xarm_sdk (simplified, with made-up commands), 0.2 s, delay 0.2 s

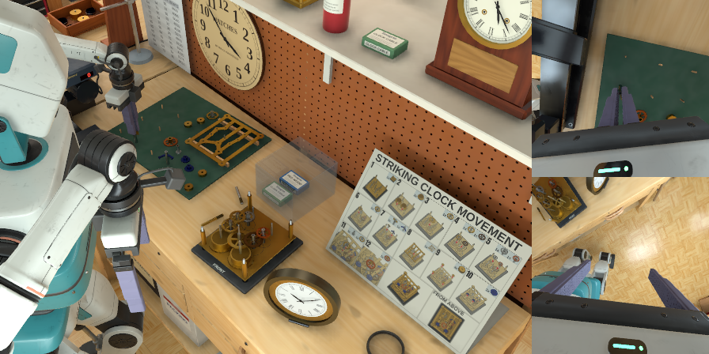R 301 -265 412, 0 0 -100, 0 -100 0, 128. L 180 540 64, 0 0 -100, 48 88 0, 8. Base. Camera 465 -866 1199, 6 71 -70, 100 -10 -1
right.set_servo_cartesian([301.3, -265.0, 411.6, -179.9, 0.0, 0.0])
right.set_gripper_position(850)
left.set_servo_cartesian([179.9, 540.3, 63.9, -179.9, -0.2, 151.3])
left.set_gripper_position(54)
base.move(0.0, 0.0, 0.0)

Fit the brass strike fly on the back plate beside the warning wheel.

right.set_servo_cartesian([301.5, -265.0, 411.6, -179.9, 0.0, 0.0])
left.set_servo_cartesian([180.4, 540.5, 106.8, -179.9, -0.2, 151.3])
left.set_gripper_position(0)
base.move(-0.1, 0.0, 0.0)
